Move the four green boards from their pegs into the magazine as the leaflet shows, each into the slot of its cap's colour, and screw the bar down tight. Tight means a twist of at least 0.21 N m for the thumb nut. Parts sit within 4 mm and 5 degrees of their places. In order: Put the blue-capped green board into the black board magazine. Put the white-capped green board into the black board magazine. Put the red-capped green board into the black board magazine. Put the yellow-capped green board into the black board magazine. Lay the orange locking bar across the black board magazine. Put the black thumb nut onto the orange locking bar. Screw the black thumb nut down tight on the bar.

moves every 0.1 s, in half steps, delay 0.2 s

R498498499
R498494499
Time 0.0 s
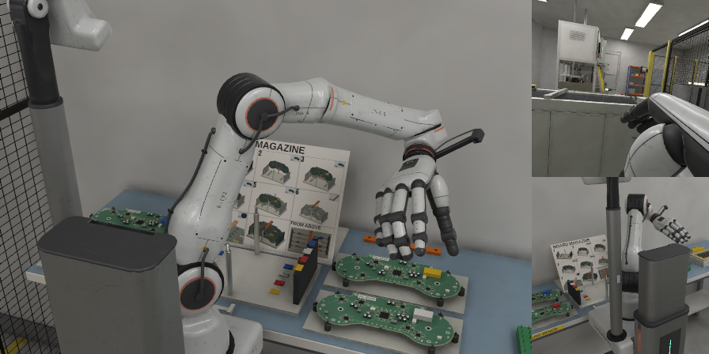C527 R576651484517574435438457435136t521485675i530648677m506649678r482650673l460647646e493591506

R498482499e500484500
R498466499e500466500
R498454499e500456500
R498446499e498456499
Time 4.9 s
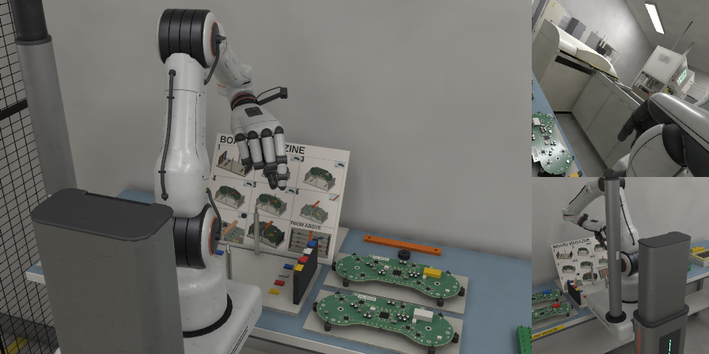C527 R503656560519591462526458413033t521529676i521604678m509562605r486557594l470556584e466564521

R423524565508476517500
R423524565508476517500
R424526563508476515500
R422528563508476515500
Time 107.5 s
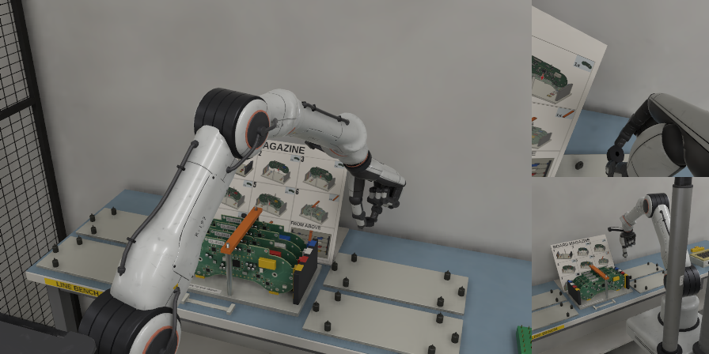C527 R559689577499600496576503565012t521542676i522588678m510564589r486560580l469560572e487586475

R403462463495498502500
R400466464
R400468464496498503500
R399468461
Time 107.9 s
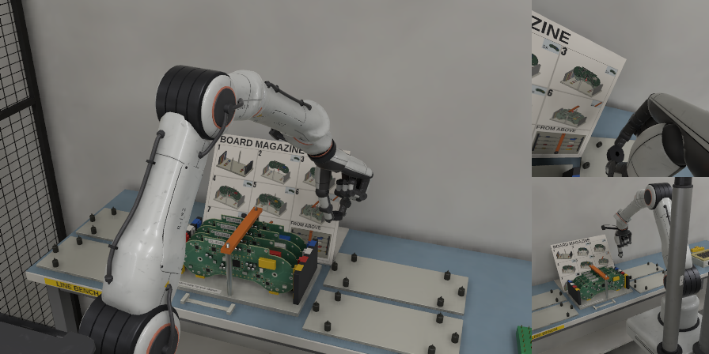C527 R538681570499600495576504565012t521542676i522588678m510564589r486560580l469560572e475574466

R403468461497498501500
R402470460499498502500
R400472459499498502500
R400476459501496503500
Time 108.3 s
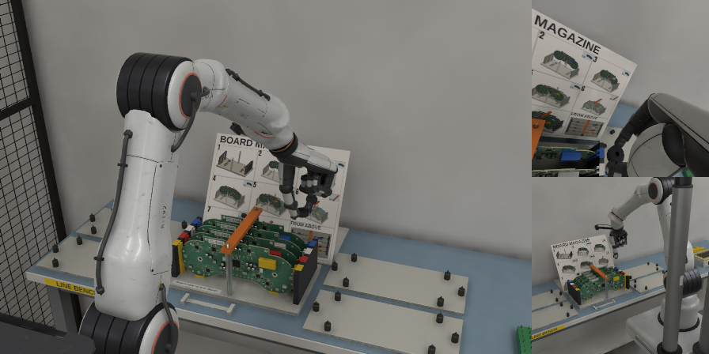C527 R517674562500600495575504566012t521542676i522588678m510564589r486560580l469560572e464566454

R401480457502496501500
R400484455502498501500
R400488455502496501500
R405498457501496503500t502512497
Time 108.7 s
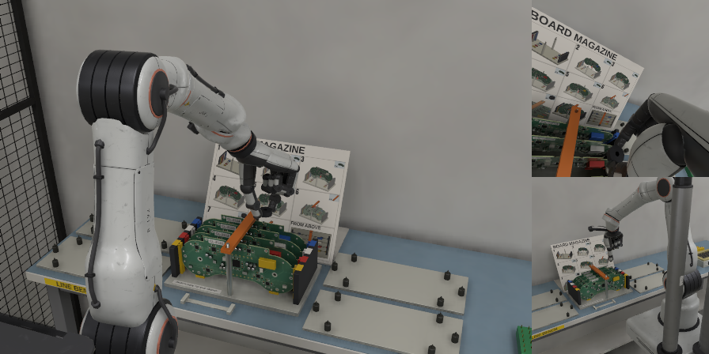C527 R495669554501600497574501568012t521542676i522588678m510564589r486560580l469560572e455560440

R416514462503496504500
R446530474
R479538488
R497532496
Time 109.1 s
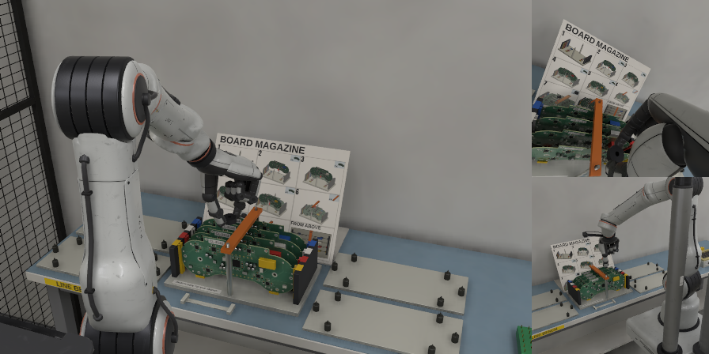C527 R478669546501600500572499569012t522542676i522588678m510564589r486560580l469560572e451559428

R502516501499500502500
hold
hold
hold
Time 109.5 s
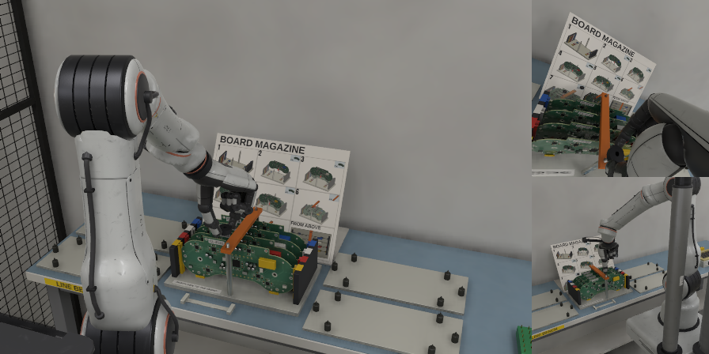C527 R475676545500600500572500570012t522542676i522588678m510564589r486560580l469560572e451559430

hold
hold
R504498497
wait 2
R501500498
hold
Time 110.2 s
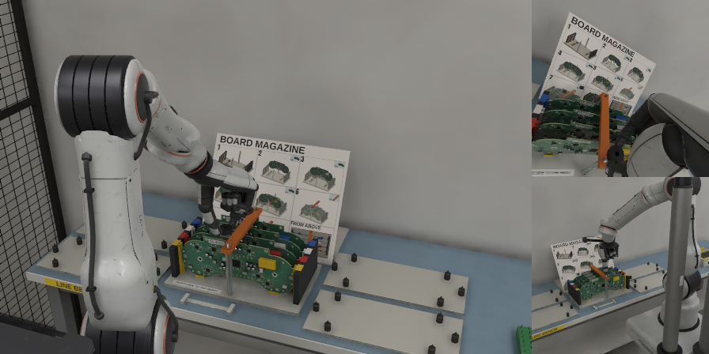C527 R475675545500600500572500570012t522542676i522588678m510564589r486560580l469560572e451559430

R501500498
R503506499
R503514499
R504520497
R504518497
R503514499
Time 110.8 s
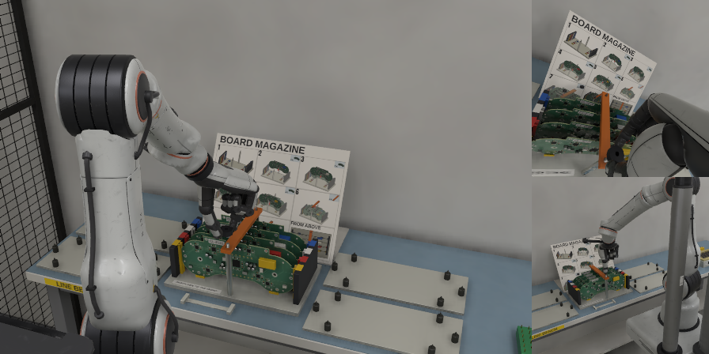C527 R476677545500600500572500570012t522542676i522588678m510564589r486560580l469560572e451559431

R503512499
R503512499
R501510498
R501508498
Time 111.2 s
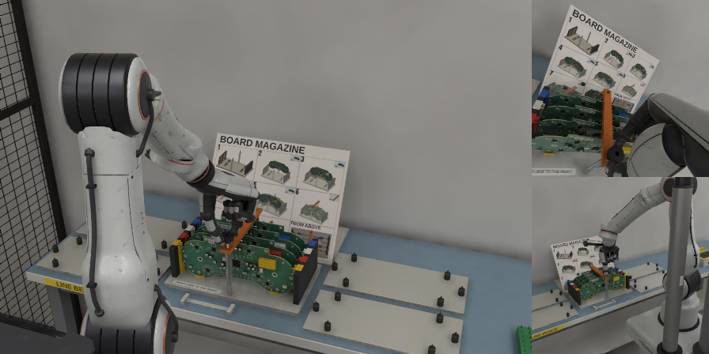C527 R476681545500600500572500570012t522542676i522588678m510564589r486560580l469560572e451559433

R501508498
hold
hold
hold
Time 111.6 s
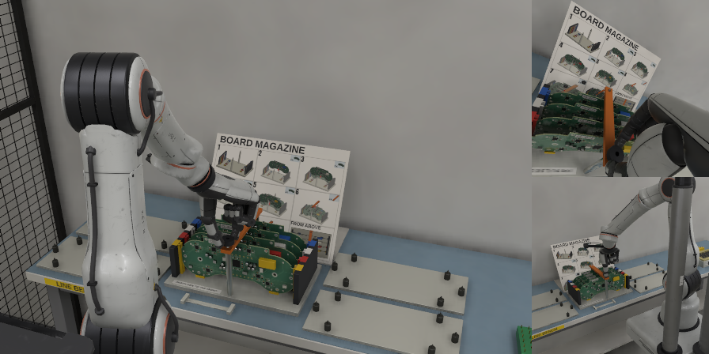C527 R476683545500600500572500570012t522542676i522588678m510564589r486560580l469560572e451559435

R501498498500514500500t502511497i501489497
R501500498500532500500
R501500498500554500500i501490497
R501500498498574499500t501510497i501491497
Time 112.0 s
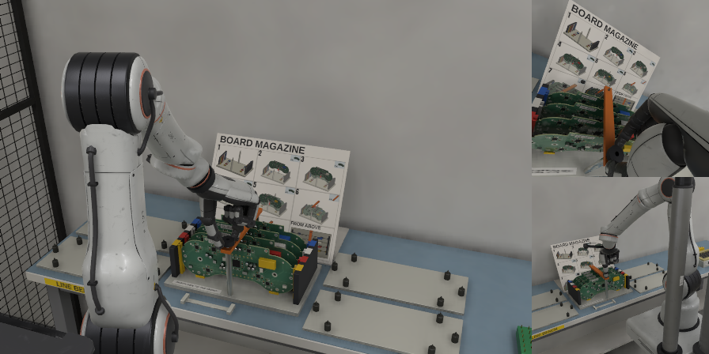C527 R476684545500600500575500567013t522542676i522588678m510564589r486560580l469560572e451560435

R503500499499590497500
R503500499499600497500t501510498
R503498499498608499500
R501498498497610501500
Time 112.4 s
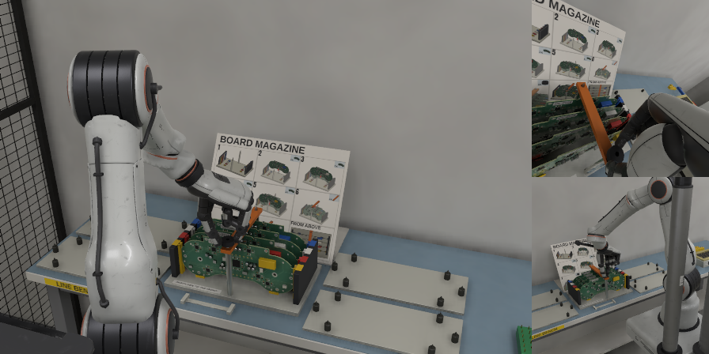C527 R477684545500600501598500522013t522541676i522587678m510564589r486560580l469560572e449562447

R502500496497610501500
R502500496498610499500
R504500497497608501500
R504500497499608502500
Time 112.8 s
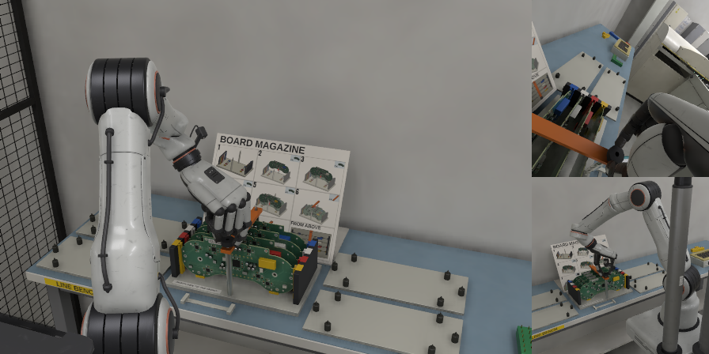C527 R476684545501600501583500444013t521542676i522588678m510564589r486560580l469560572e449571468

R502500496501608503500
R502500496501606503500
R502500496499594502500
R502500496501578503500t503509498i501493498
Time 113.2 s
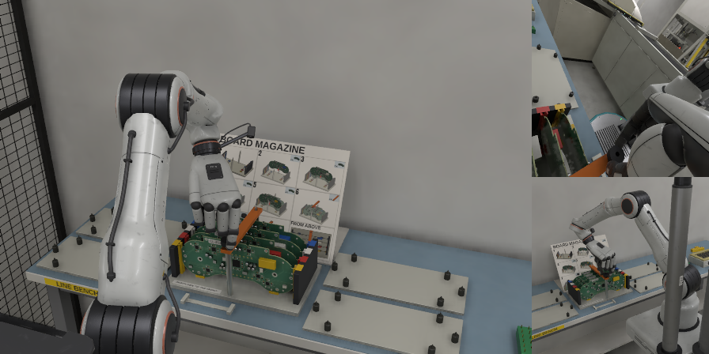C527 R476684545501600500526500403013t521542676i522588678m510564589r486560580l469560572e456581481

R502500496501558503500t501503499i500498499
R502500496501536503500t500499500i500501500
R502500496501506503500t500499500i500501500
R501500498503478504500t501498500i500502500
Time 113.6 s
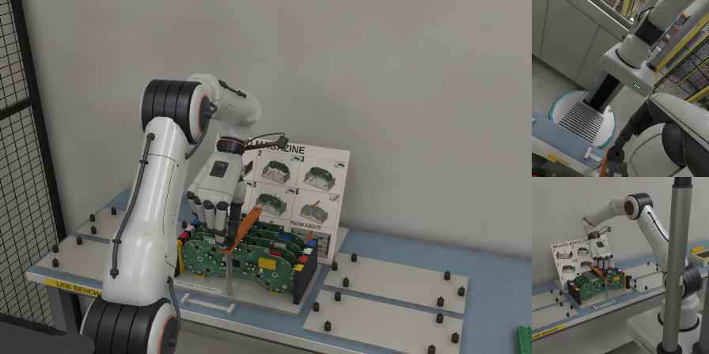C527 R476684545501600499458500409013t521542676i522588678m510564589r486560580l469560572e464584483

R501500498502450501500i500502500
R501498498500426500500t500495500i500506500m500499502r500499501l500499501
R500498500500408500500i500507500m500498507r500500505l501497504
R500498500500396500500t500497500m500499505r500498505l500498504
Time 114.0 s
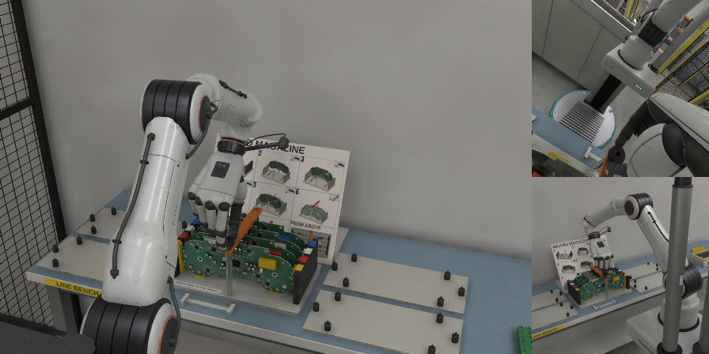C527 R476684545500600500463500407016t521540676i522591678m510564589r486560580l469560572e463584483

R501496498499390497500m499498510r500498509l501498507
R501496498499392497500m499500509r500498507
R500496500499390497500m499500508r500499506l500500504
R500496500501388498500m500500503l500500502
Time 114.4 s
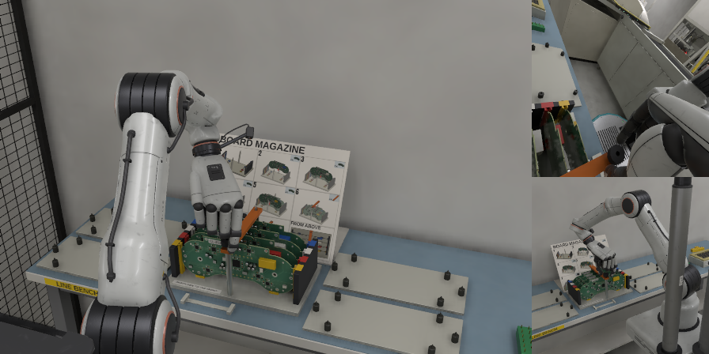C527 R476684545499600500532500405023t521535676i522598678m510562595r486559585l469557577e454579478

R499496497501390498500m500500503r500500503l501500502
R499496497500392500500l501500502
R499498497502392501500l501500502
R499496497502398501500t500501500
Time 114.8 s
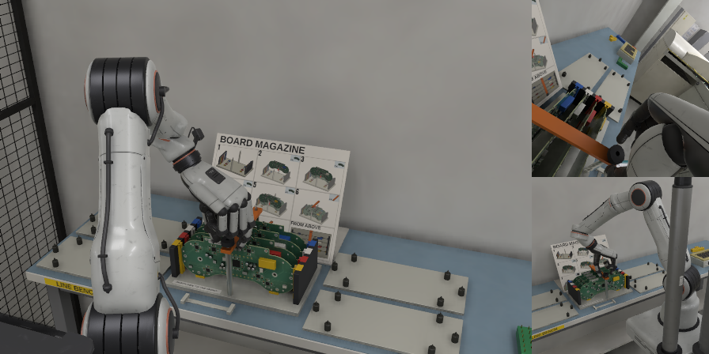C527 R476684545500600499595500468023t521535676i522598678m509561604r486557593l469556582e448568462

R500496496502408501500t500504500i499496500
R499496497504422502500t500504500
R499498497504440502500t500504500i499495500
R501496498504462500500t500504500i500495500
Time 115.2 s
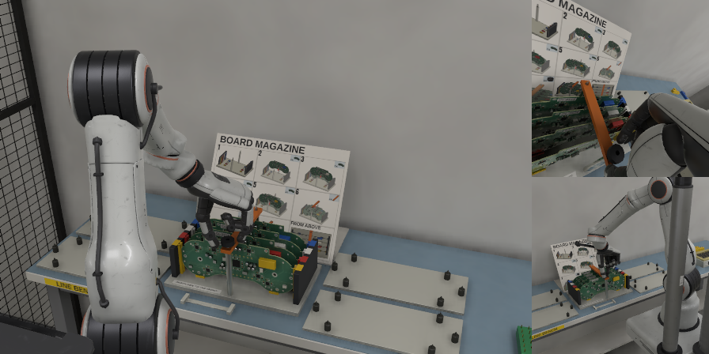C527 R476684545500600498594500535023t521536676i522598678m509561605r486557594l470556584e450561443

R501496498504492500500i500494500
R501498498502520501500t500504500i500494500
R500498500502548501500t500501500i500497499
R500500500500570500500t501504499i501494498m500500498r500500498l500500499
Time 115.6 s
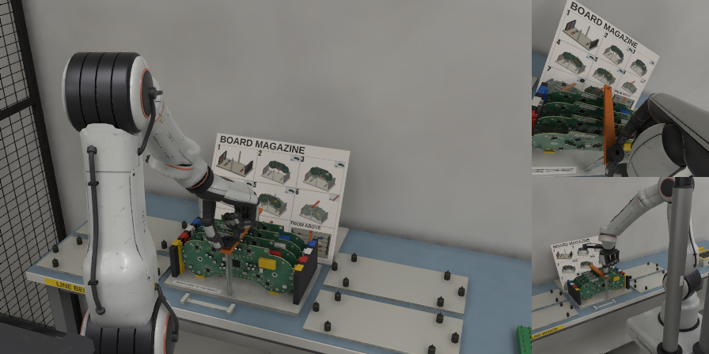C527 R476684545501600500574500567015t521541677i521592678m509561605r486557594l470556584e451560436

R502500501501588498500t502508497i501492497m500499495r500500496l500500496
R502500501498600499500t502509498i501492498r500500496l501500496
R500500500498604499500t502510498i501493498m500500495r500500496l501501496
R500500500498608499500m500500495r500500496l501501497
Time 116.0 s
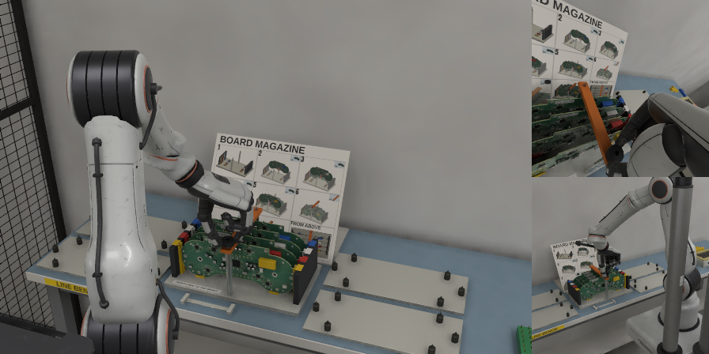C527 R476684545500600501594500533012t521542676i522589678m509562604r486557593l470556584e449562446

R502500501498606499500m500500496r500500496l501501497
R502500501497608501500m500500496r500501496l500501497
R503500499499610502500m500500496r500501496l500501497
R503500499499612502500t504509498m500500496r499501496l500501497
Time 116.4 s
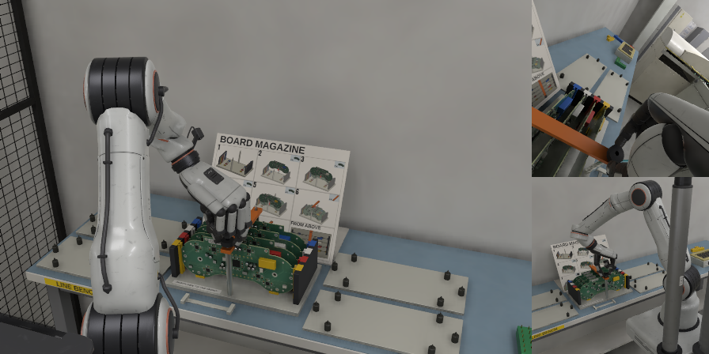C527 R476684545501600501590500457011t520542676i522589677m509561597r486557587l470557578e449571467

R503500499499608502500m500501496r499501496l500501497
R504500500499610502500
R505500498501598503500m500502498r500502498
R505500498501584503500t503507498
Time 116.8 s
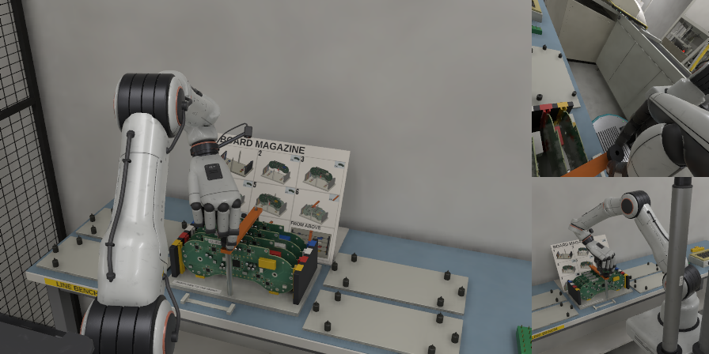C527 R476684545501600500520499402011t520543676i522589678m509562592r486558582l470559574e456582481

R504498497502562501500t501503499i500497499r500501500
R504498497502542501500t500499500i500501500m500499501r500499501
R504498497503524504500i500501500
Rt500498500i500502500
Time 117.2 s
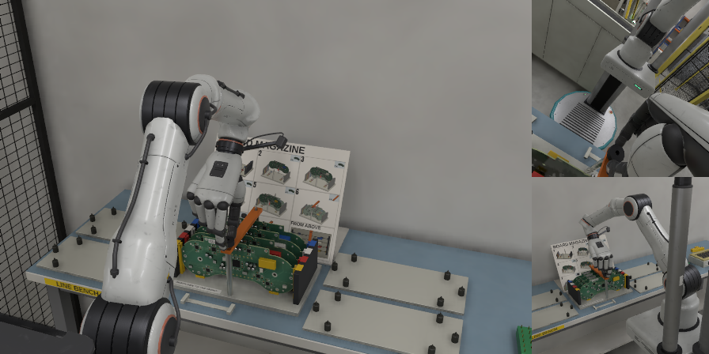C527 R476684545501600499460499409012t520543676i522590678m509564590r486560580l469559573e464585484

Rt500498500i500502500
Rt500496500i500504500
Rt501496500i500503500m500500503r500499503l500499502
Ri500502500m500499508l500499504
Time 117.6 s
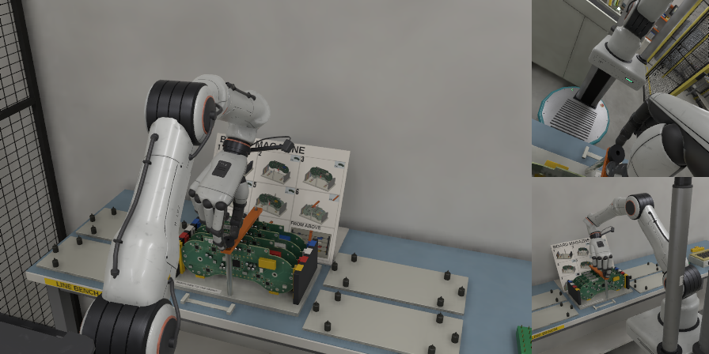C527 R476684545500600499450499413015t520541676i522592678m509562591r486559581l469559573e466585483

R501500498500490500500i500501500m500499510r500499508l500499504
R501500498500476500500t501499500m500497506r500499505l501498507
R499498497500454500500i499501500m499499504l501498506
R499498497500432500500m499500503r500500503l501499505
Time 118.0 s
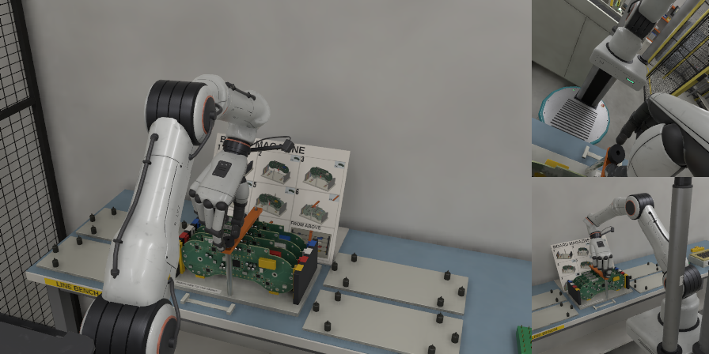C527 R476684545500600500451500413020t521537676i522596678m509561597r486557584l469558576e465585483

R499498497501412498500m500502504
R501498498499398497500m500501502r500500503l500500502
R499496497499394497500m500501502r500500503
R499498497498392499500
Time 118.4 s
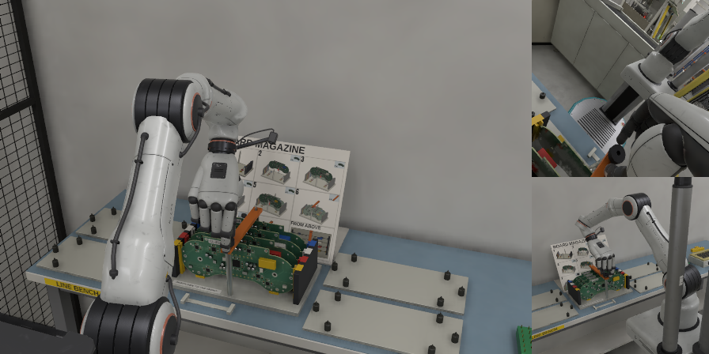C527 R476684545499600500499500400021t521536676i521597678m509560603r486557591l470556583e459583483

R501496498499392497500m500501501
R501496498501392498500
R499496497500392500500
R499496497500392500500
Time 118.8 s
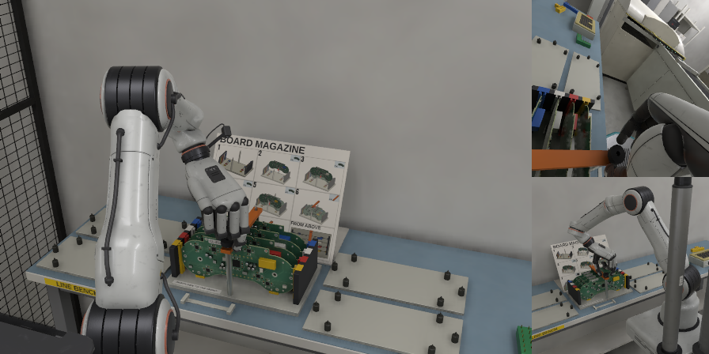C527 R477684545500600499572500431022t522536676i521597678m509561605r486557593l470556584e450574472

R499496497503394499500
R497496496503394499500t500499500i500501500
R498496495502404501500t500503500i500496500
R500498496502420501500
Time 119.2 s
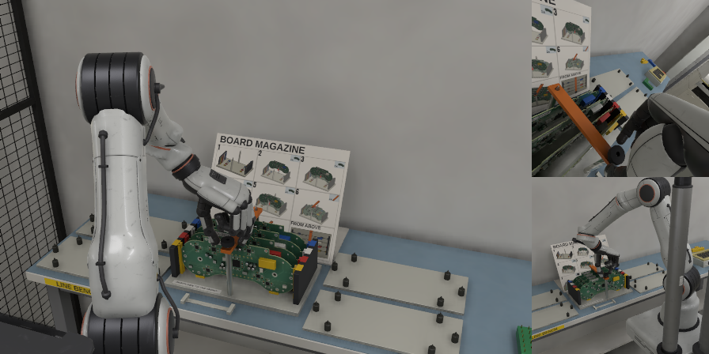C527 R477684545500600499600500504022t521536676i521597678m509561605r486557594l470556584e449564453

R500498496504438502500
R499496497504458502500t500502500i500496500
R501496498504486500500t500502500i500496500
R501498498503514499500t500502500i500496500
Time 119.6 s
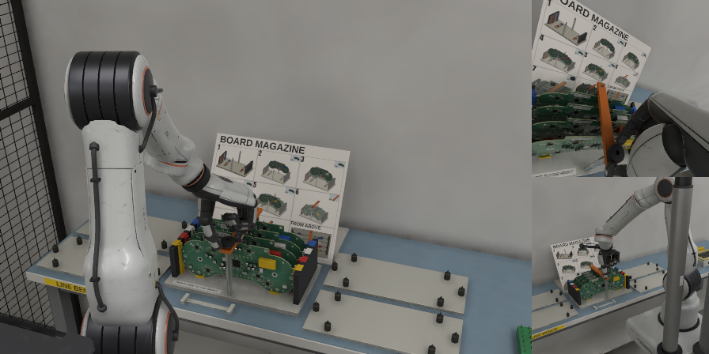C527 R476684545500600498579501562018t522539676i521594678m509561605r486557594l470556584e451560438

R501500498502542501500t500503501i499500500
R500500500500566500500
R502498501500586500500t500501499i500496499
R502500501498598499500t500504498i501492498m500500497r499501497l501500498
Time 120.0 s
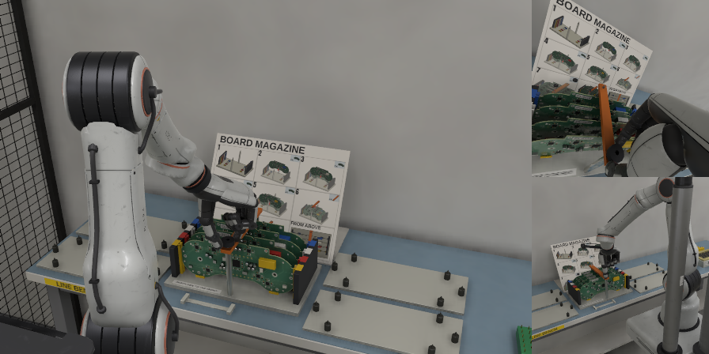C527 R476684545500600500583500556015t522541676i521592678m509562605r486557594l470556584e451560438

R500500500498606499500t501508497i502489497m500499495r500500496l501501496
R500502500498608499500i501492498r500500496
R500500500498610499500t502509498m500500495r500500496l501501496
R500500500498610499500m500500495r500500496l501501497
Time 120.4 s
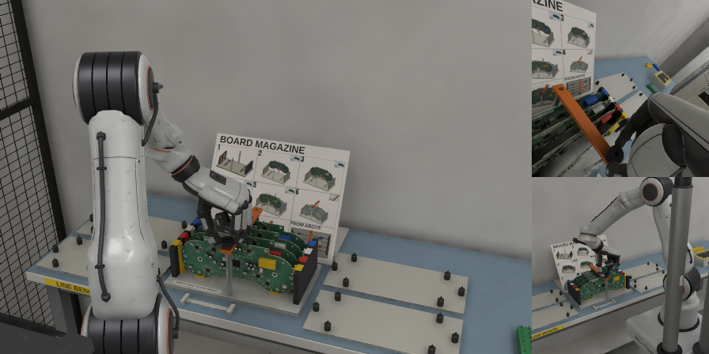C527 R477684545500600501600500490013t520541676i522588677m509561602r486557591l470556582e448565455

R502502501499610502500i501492498m500500496r500501496l500501497
R503500499499608502500m500500496r500501496l500501497
R503500499499608502500m500500496r499501496l500501497
R503502499501610503500m500500496r499501496l500501497
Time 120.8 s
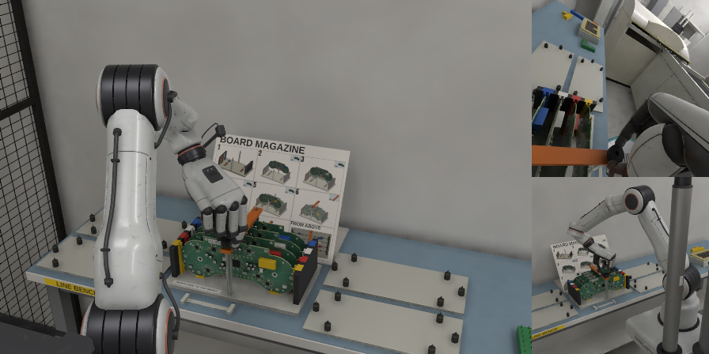C527 R476684545501600501560500420012t520542676i522589678m510561596r486557586l470558578e451576475

R503500499501602503500m500501497l500501497
R503500499501584503500
R503500499501566503500t501504499i500496499l500500499
R504500497501546503500t499500500i500499500m500499501r500500501l500500501
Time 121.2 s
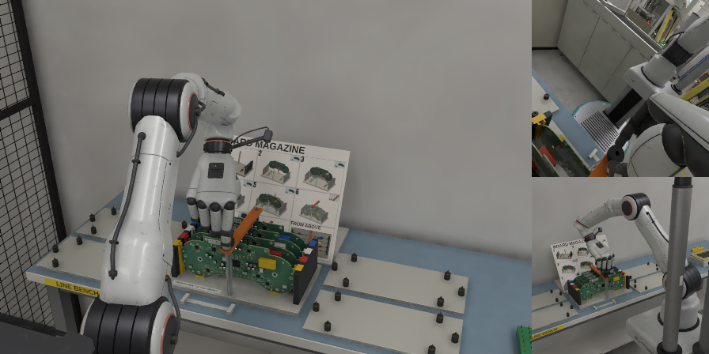C527 R476684545501600499486500401012t520542676i522589678m510562591r486558581l469559574e460584483

Rt500499500i500501500
R503500499504490502500t501498500i500502500
R503500499502460501500t501498500i500502500
R501498498500436500500t500497500i500502500
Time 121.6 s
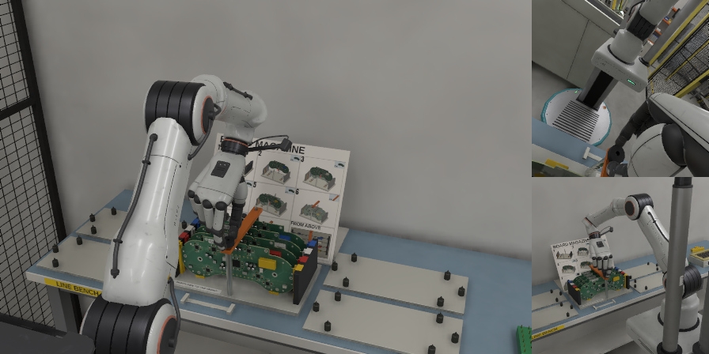C527 R476684545501600499453499412013t519541676i522590678m510561591r486558581l469559574e465585483

R499498497500416500500t500498500i500502500
R499498497500400500500t501498500i500503500m499501505r500499503l500499502
R498498499498394499500t501498501i500503500m499500506r500499509l501497506
R498498499498390499500l501498504
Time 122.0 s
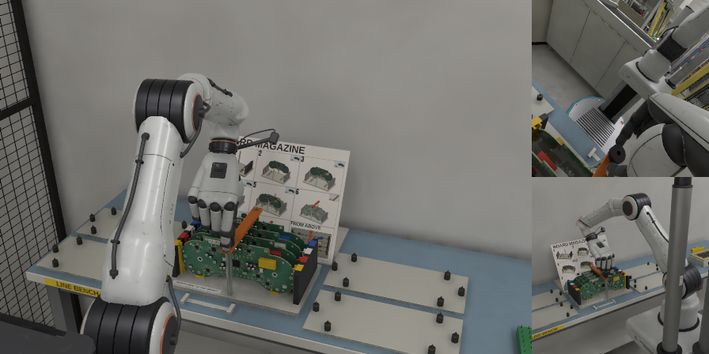C527 R476684545500600500495500400018t520538676i522593678m510561592r486558582l469559574e459583483

R501496498499388497500m500498506r500500506l502497505
R501496498501390498500r500500503l501498504
R499496497501392498500m500500503r500500503
R499496497501390498500m500501503l500500502
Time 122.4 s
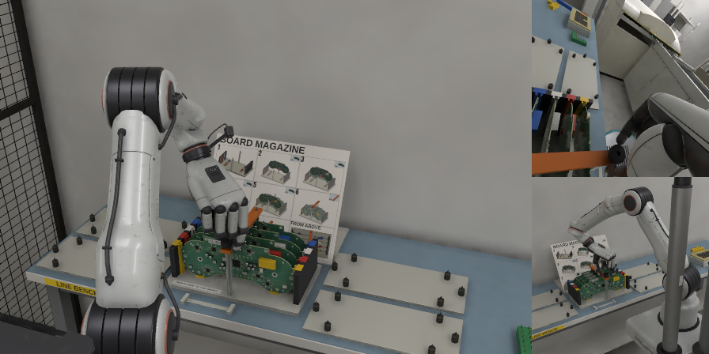C527 R476685545499600499569500428021t521536677i522597678m509560598r486557591l470556580e450575473

R500496496502394501500l500501502
R500496496502392501500
R500496496502402501500t500506500i499496500m500502503
R499496497503416499500
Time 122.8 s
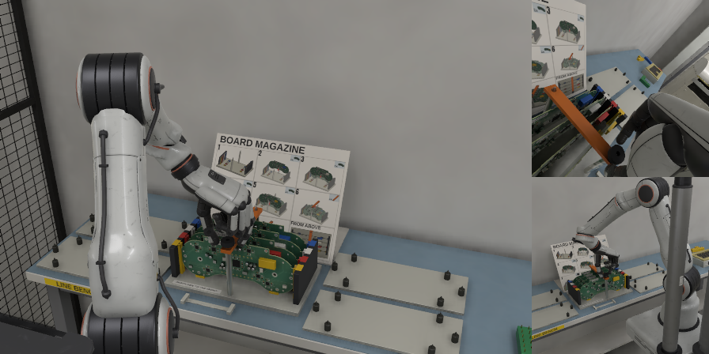C527 R476685545500600499599500490021t521536677i522597678m509560603r486557593l470555583e449565454

R499498497504432500500t500505500i500495500
R500498496504452502500t500505500i500495500
R502498496502472501500t500499500i500495500
Rt500501499i500498499
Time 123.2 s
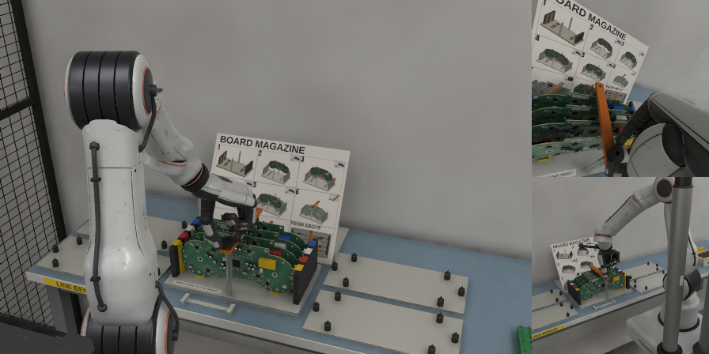C527 R476684545501600499580500560015t521541677i521593678m509562606r486557594l469556585e451560438

R501498498502498501500t500505498i501495498m500500498r500500499l501500499
Rt500510498i501492498m500499495r500500496l501500496
Rt500511498i501490498m500499495
R500496500500506500500m500500495r500500496l501501496
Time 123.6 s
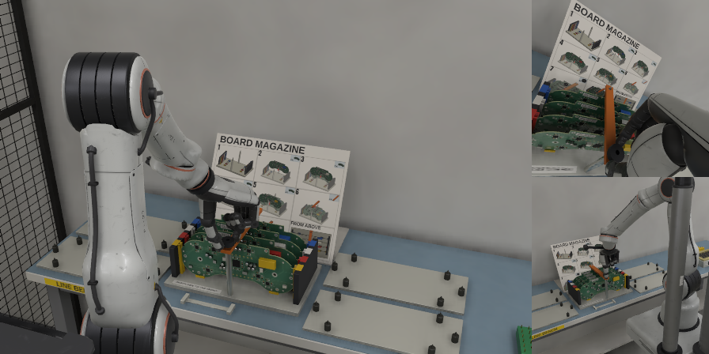C527 R476684545501600499572500570013t522542676i521591678m509562605r486557593l470556584e451560435

R501498498500520500500m500500495r500500496l501501496
R501498498500540500500m500500496r500501496
R503498499500562500500m500500496r500501496l500501497
R502498501500580500500t502510497m500500496r500501496l500501497
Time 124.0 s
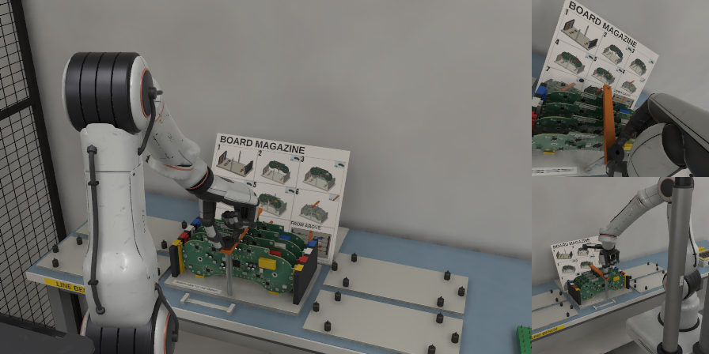C527 R476684545500600500576500565011t521543677i521590678m509562598r486557588l470557579e451560436

R502498501501594498500m500500496r499501496l500501497
R502498501499604497500m500500496r499501497l500501497
R502498501498606499500
R502498501497608501500t503512497i501493498m499501497r500502498l500501498
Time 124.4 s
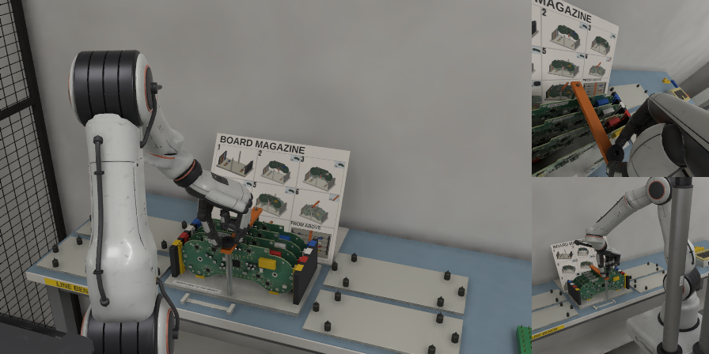C527 R476684545500600501597500523012t520543677i522589678m510562594r486558583l470558575e449563449

R503498499497610501500
R503498499497610501500
R503498499499608502500m500501500r499502499
R504498500499610502500
